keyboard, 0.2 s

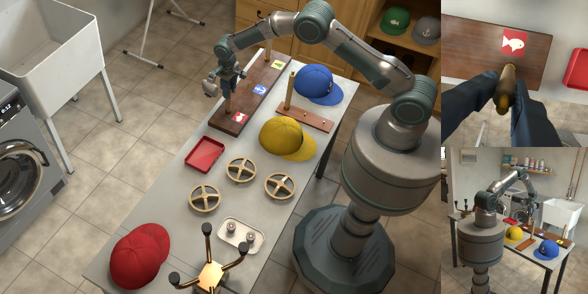R 21 1265 1242, 2 100 -1, -60 0 -80, 24. Base. Camera 1422, 0 80 61, 100 0 0

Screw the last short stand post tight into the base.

> a3 w4 e25 l1 x24
